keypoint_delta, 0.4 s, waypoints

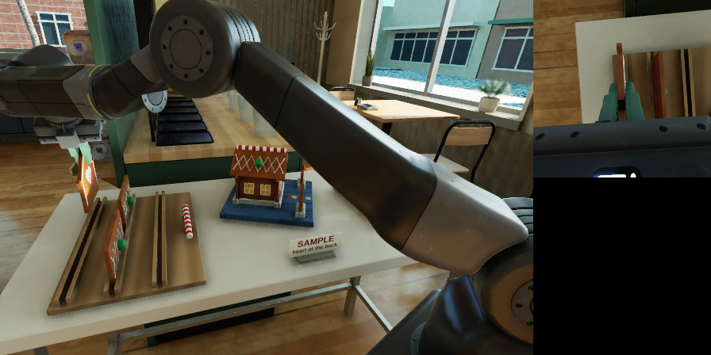R -419 254 646, -15 89 44, 95 0 31, 8. Base. Camera 429, 1 41 91, 100 -4 0

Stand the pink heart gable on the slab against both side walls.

R563425521494500495484500497 B500500500
